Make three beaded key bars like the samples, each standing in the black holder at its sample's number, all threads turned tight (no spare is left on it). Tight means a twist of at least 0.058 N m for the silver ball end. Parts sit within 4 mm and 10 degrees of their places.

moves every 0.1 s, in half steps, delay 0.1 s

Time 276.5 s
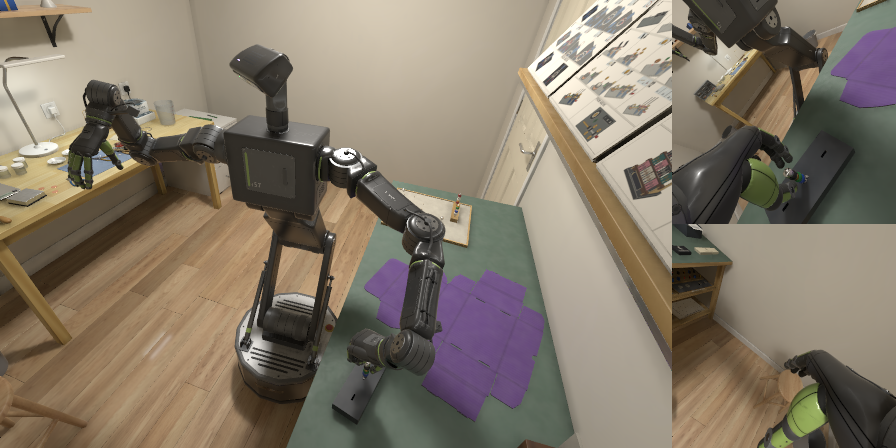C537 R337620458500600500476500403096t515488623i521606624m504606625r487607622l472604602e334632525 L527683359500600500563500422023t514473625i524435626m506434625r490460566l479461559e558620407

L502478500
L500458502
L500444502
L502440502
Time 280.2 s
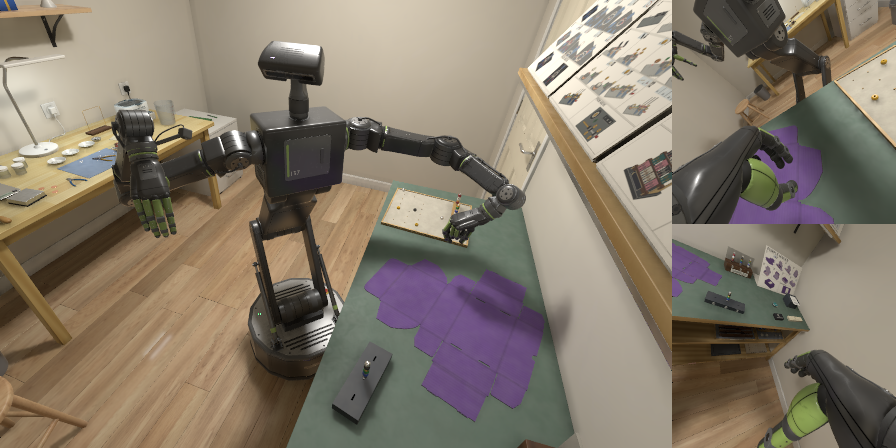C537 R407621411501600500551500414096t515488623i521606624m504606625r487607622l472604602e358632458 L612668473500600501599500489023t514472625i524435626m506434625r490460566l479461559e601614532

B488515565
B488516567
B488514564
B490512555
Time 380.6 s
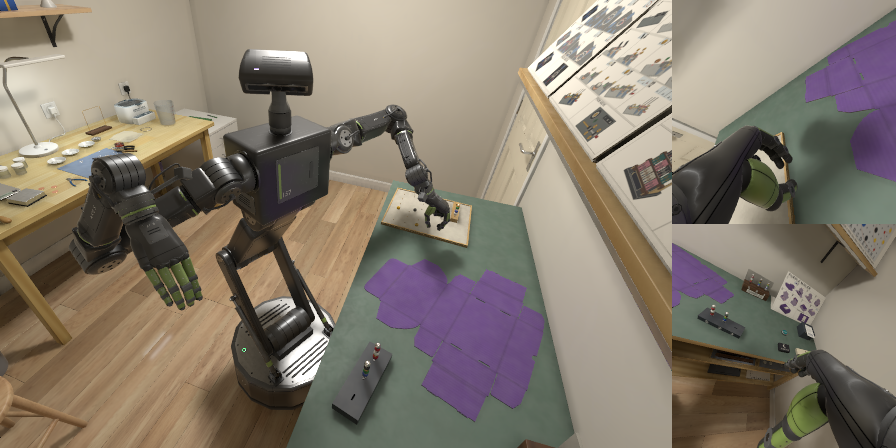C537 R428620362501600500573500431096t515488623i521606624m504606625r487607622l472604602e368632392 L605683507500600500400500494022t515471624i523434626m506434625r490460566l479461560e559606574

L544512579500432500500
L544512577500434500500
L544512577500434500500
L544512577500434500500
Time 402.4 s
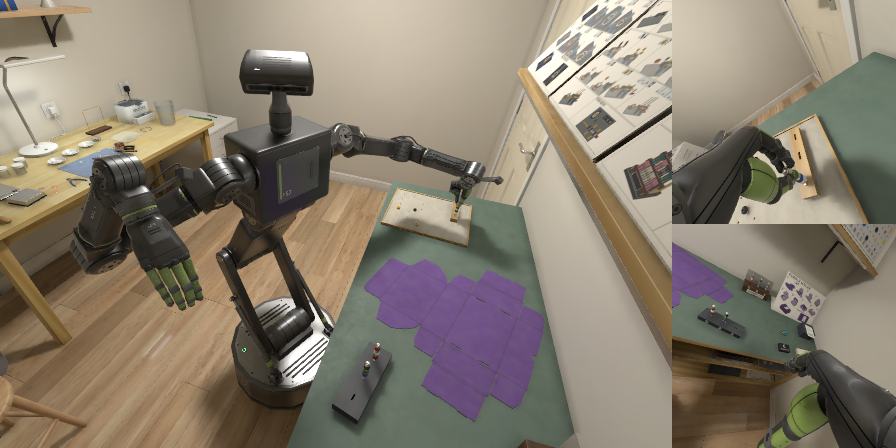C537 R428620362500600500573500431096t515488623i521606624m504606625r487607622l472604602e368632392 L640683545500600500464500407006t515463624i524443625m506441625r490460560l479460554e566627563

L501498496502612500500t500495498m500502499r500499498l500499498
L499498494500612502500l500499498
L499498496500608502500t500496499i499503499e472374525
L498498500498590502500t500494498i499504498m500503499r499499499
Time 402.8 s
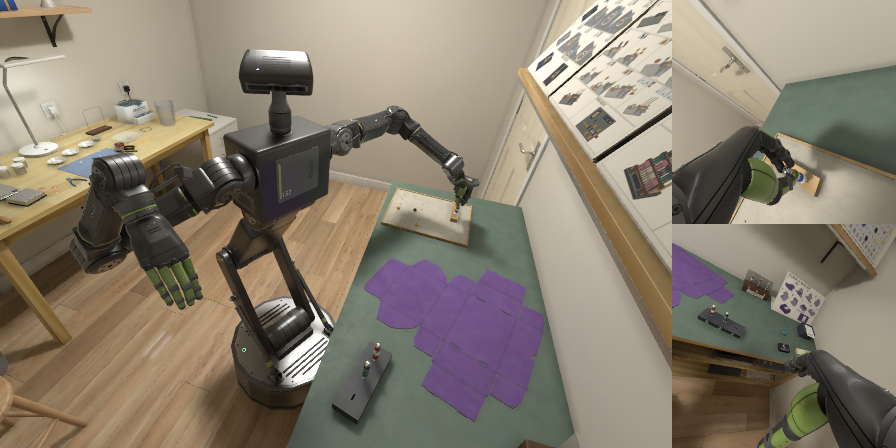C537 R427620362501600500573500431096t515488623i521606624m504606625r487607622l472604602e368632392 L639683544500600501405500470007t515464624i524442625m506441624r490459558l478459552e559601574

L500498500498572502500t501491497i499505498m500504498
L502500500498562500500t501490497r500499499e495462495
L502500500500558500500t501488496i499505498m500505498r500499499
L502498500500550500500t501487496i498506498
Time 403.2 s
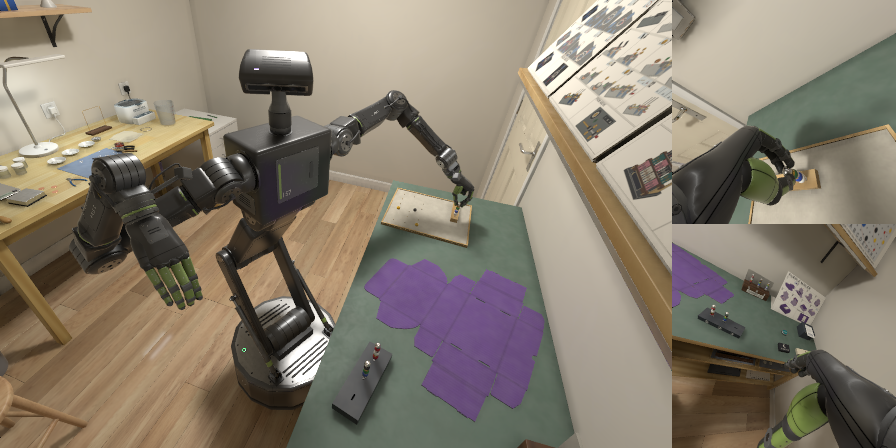C537 R428620362500600500573500431096t515488623i521606624m504606625r487607622l472604602e368632392 L639683545499600500401499515006t515463624i524443625m506442624r490458556l478459551e558592574

L502498502500544500500r500499499
L502498502500540500500
L500498502500540500500t500489496
L498498500500544500500t500490497l500499499
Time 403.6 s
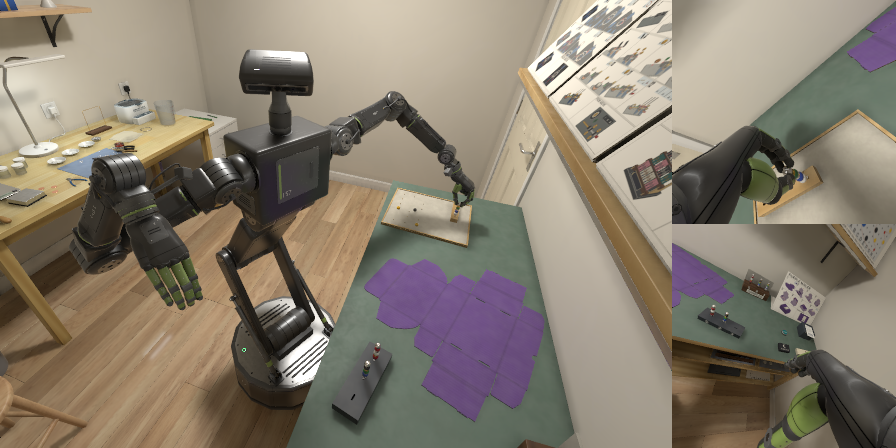C537 R428620362501600500573500431096t515488623i521606624m504606625r487607622l472604602e368632392 L640682545500600500410500543006t515463624i524442625m506441624r490457556l478459551e556596576

L498500500500552500500t500491497i499506498m500504498
L498500500500558500500
L498498500500562500500t500491497i499505498
L500498500500568500500t500492498m500504499
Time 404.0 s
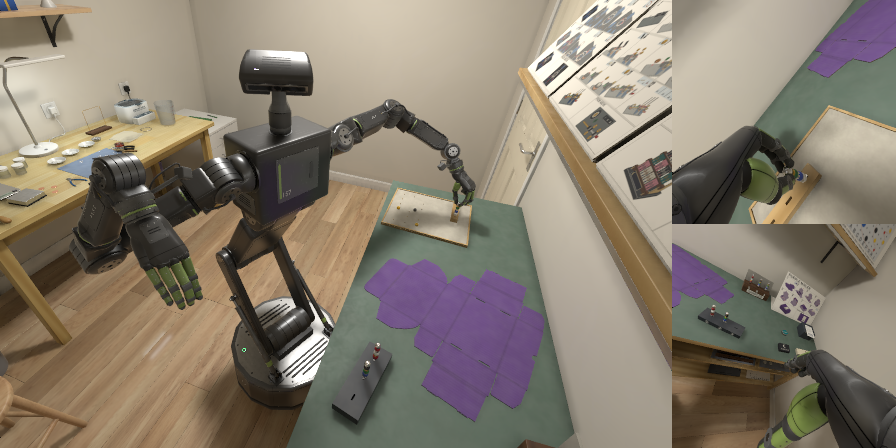C537 R428620362501600500573500431096t515488623i521606624m504606625r487607622l472604602e368632392 L639682545500600500436500577006t515463624i524442625m506441624r490457556l478458551e557604576

L502498500500578500500
L500498500500582500500
L498498500500556500500t500492497i499504499
Lt500493498i499503499m500502499
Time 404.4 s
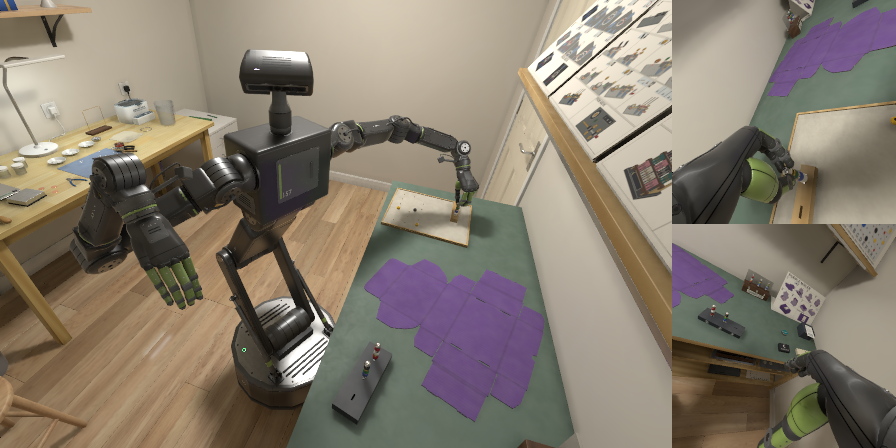C537 R428620362500600500573500431096t515488623i521606624m504606625r487607622l472604602e368632392 L640682545500600499477501597007t515464624i524442625m506441625r490457556l478458551e565617567

L498498502t500494498
L496498501502500500500t500497499i500502499m500501499r500500501l501501501
Lr500500502l501501502
Lm500502499
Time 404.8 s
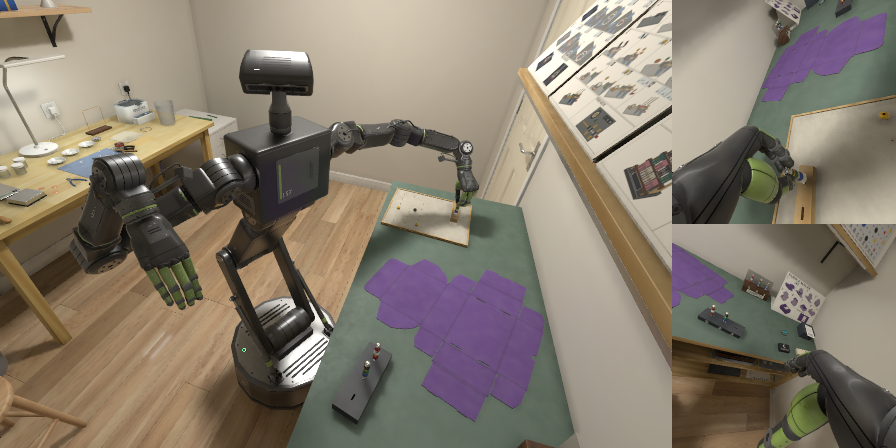C537 R428620362500600500573500431096t515488623i521606624m504606625r487607622l472604602e368632392 L639682545500600500477500597008t515464624i524442625m506441625r490457557l479459552e565617567

Lt500494498i499503499m500503499
Lt500497499i499502500m500501500
Lt500501500i500499500m500499500r500500499l500500499
Lt500503500i500498500m500498500
Lt500504500i500496500m500496500
Li500497500m500497500
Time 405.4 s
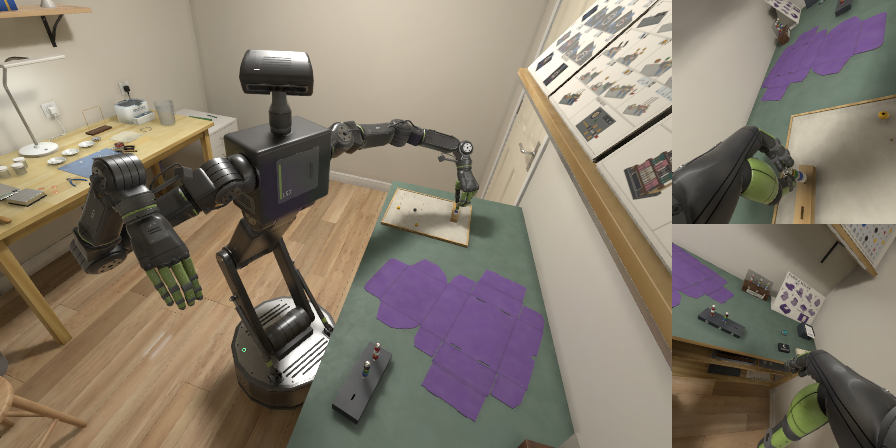C537 R428620362500600500573500431096t515488623i521606624m504606625r487607622l472604602e368632392 L639682545500600500477500597011t515466624i524440625m506439625r490457557l478459552e565617567

Lt500502500m500499500r500501502l500500501
L500500498500480500500i500499500r500501504l500501504
L500502498500446500500t500501500l500501503
L498504498500430500500r500503504l501502503
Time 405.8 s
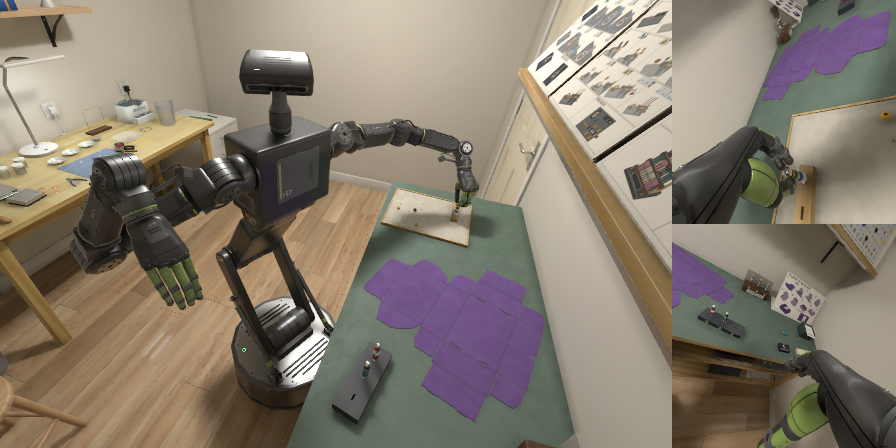C537 R428620362500600500573500431096t515488623i521606624m504606625r487607622l472604602e368632392 L640683545500600500467500594016t515468624i524438625m506437625r490458560l478459554e562613571

L497504497498452500500r500502504l501501503
L497504497m500499500l501501503
Ll500500502
Lr500500502l500500502
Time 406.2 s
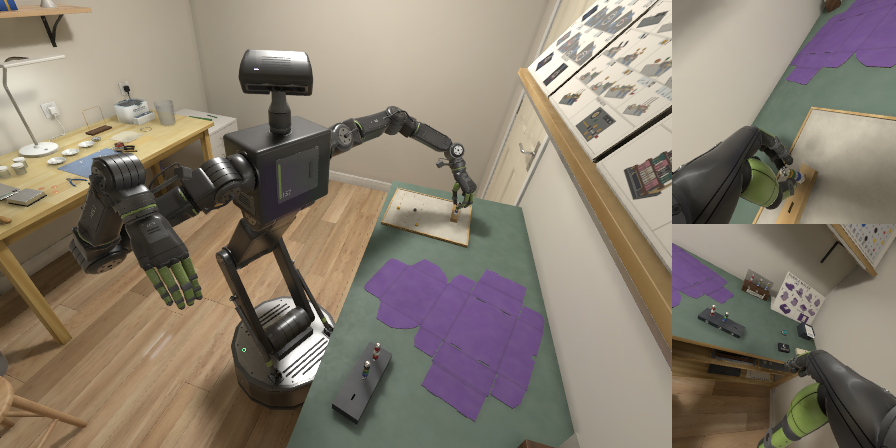C537 R428620362500600500573500431096t515488623i521606624m504606625r487607622l472604602e368632392 L639684545500600499442500581017t515469624i524437625m506437625r490461564l479461558e559608575

L500500500
Lr500499501
Lt500496500i500504500m500504500
hold
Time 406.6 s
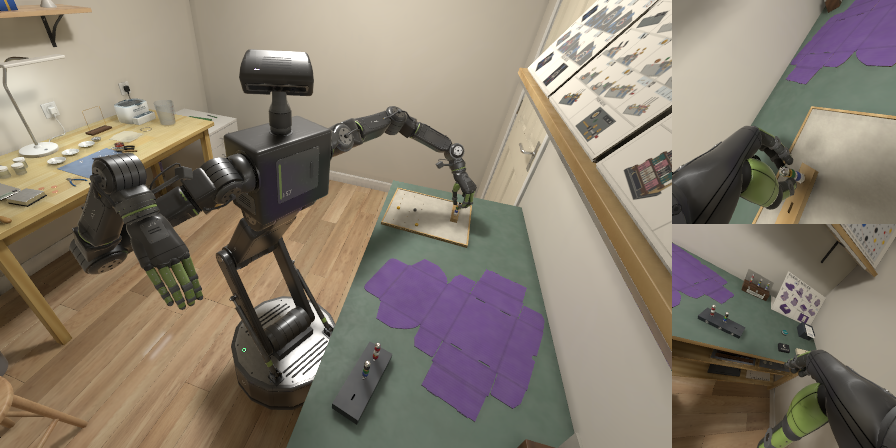C537 R428620362500600500573500431096t515488623i521606624m504606625r487607622l472604602e368632392 L639684545500600499442500581015t515468624i524438625m506437625r490460566l479461559e559608575

Li500505500m500504500
Lt500497500i500504500m500504500
Lt500497500m500504500
Lt501496499i499502499m500501499
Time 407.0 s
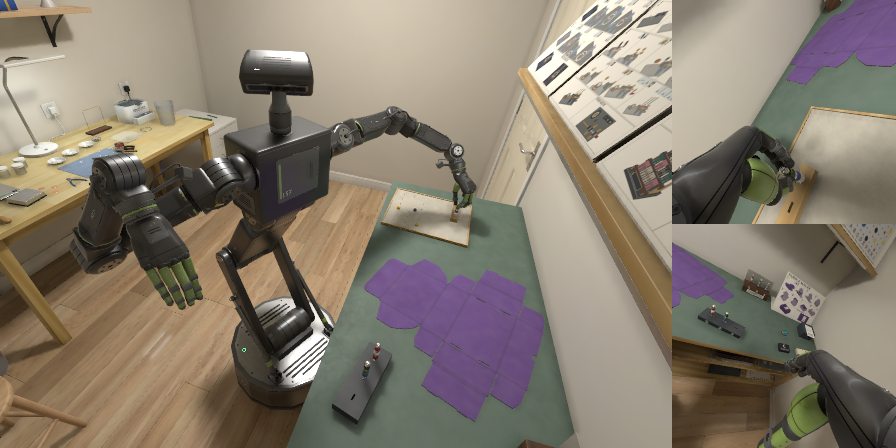C537 R428620362500600500573500431096t515488623i521606624m504606625r487607622l472604602e368632392 L639684545500600500442500582006t515465624i524444625m506442625r490460566l479461559e559608575

Lt501488496i499505498m500504498r500500498l500500498
Lt502487495i499506498m500505497r500500497
Lt501490496i499505498l501500497
Lt501489496i498506498m499507497r500500497
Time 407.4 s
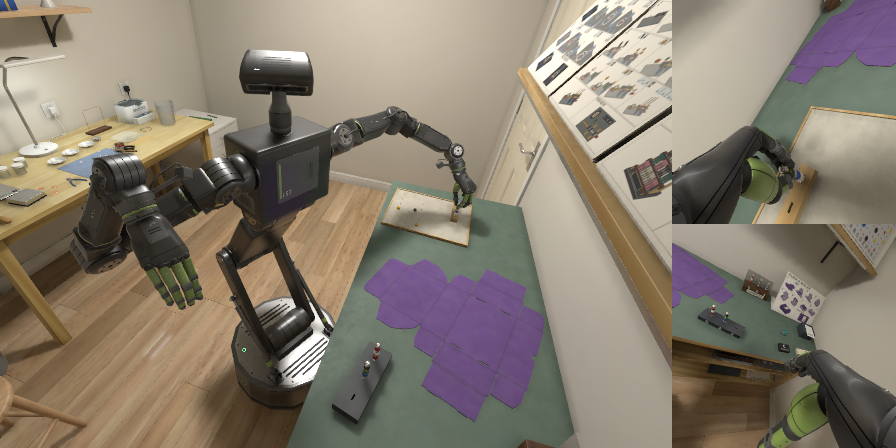C537 R428620362500600500573500431096t515488623i521606624m504606625r487607622l472604602e368632392 L639684545500600500442500582003t515461623i524445624m506442625r491460563l479461557e559608575

Lt501486495i498507497m499509496r500500497l501499498
Ll500500498
L500494500t501485494i499507497r499500497l500500498
L500486500m500509496l500500498
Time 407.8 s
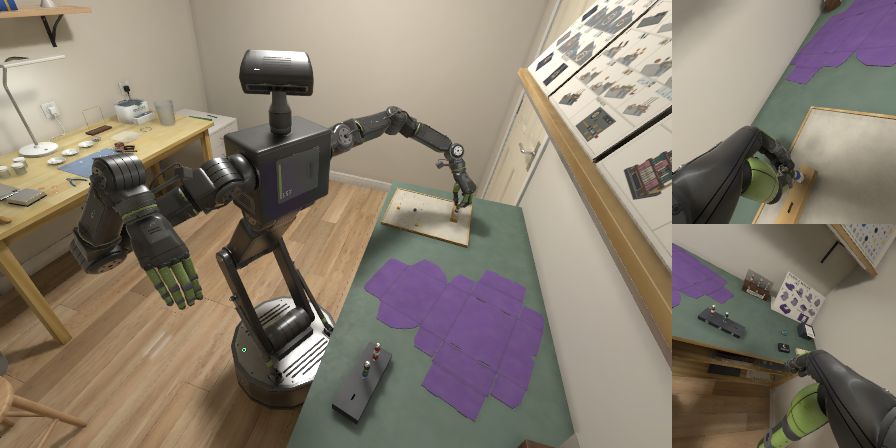C537 R428620362500600500573500431096t515488623i521606624m504606625r487607622l472604602e368632392 L640684545500600500442500582001t515461623i524446624m505443624r490460559l479461554e559608575

L500478500r500499497l500499498
L498476498
L498474498
L498466498t501483493i498507497m500510495r499499499l500499499
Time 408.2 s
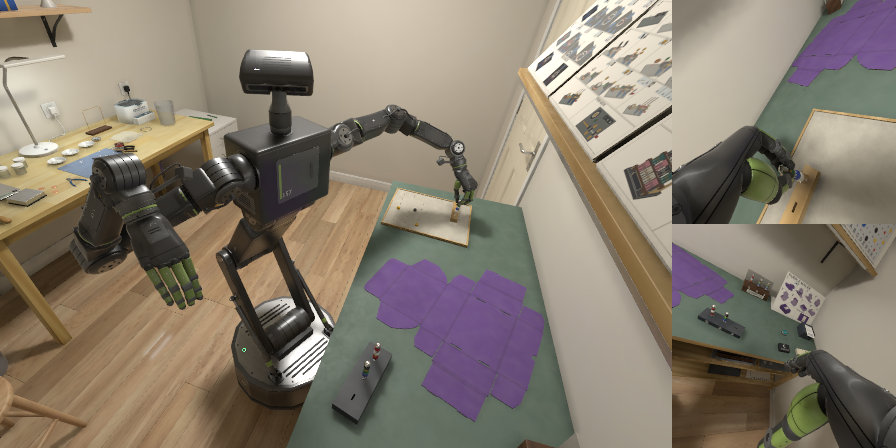C537 R428620362500600500573500431096t515488623i521606624m504606625r487607622l472604602e368632392 L640679545500600500442500581001t515461623i524446624m506443624r490459557l479460552e558606575

L498458500t501481492i498509497m500512494
L500460500t501484493i498507497m500511495r500499499l500499499
L498470500t500487495i498506498m500509496r500499499
L498482498i498505498
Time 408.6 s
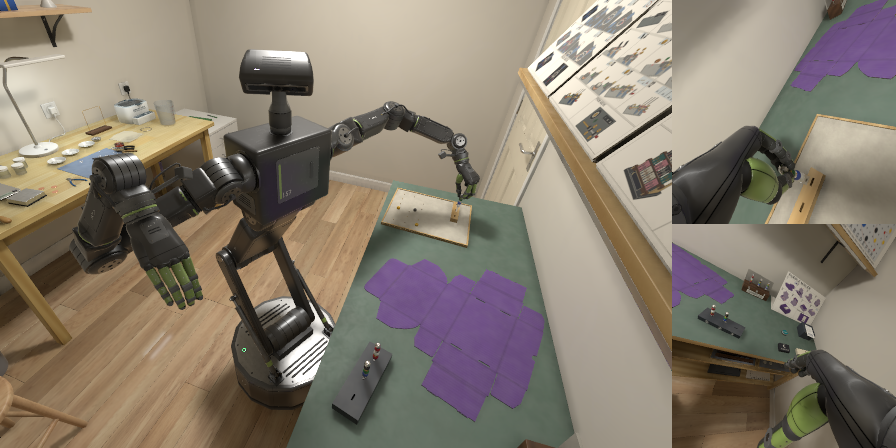C537 R428620362500600500573500431096t515488623i521606624m504606625r487607622l472604602e368632392 L639672545500600499442500581001t515461623i524446624m506442625r490458556l478458551e557603576

Lt500488496r500499499
Lm499509496
Li499505498m499508496
Lt501489496i499504499
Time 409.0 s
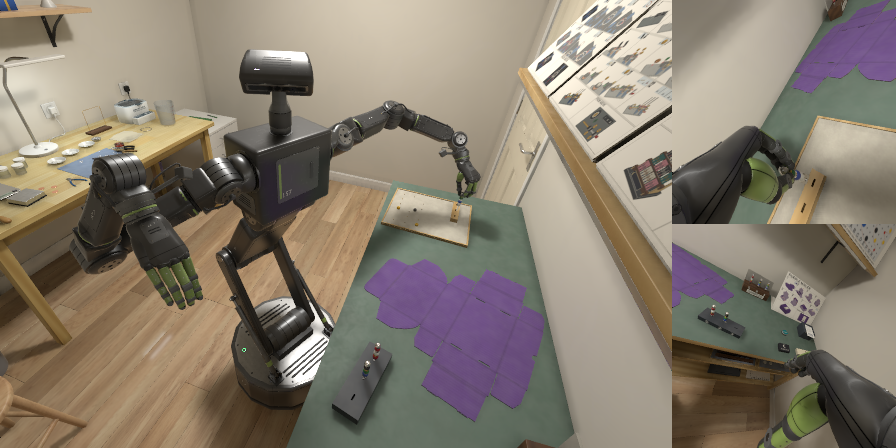C537 R428620362500600500573500431096t515488623i521606624m504606625r487607622l472604602e368632392 L640672545500600499442500582002t515461623i524446624m506443625r490457556l478458551e557603577

hold
Lt500490496 B500500497
Lm500507497 B500500491
B501500481
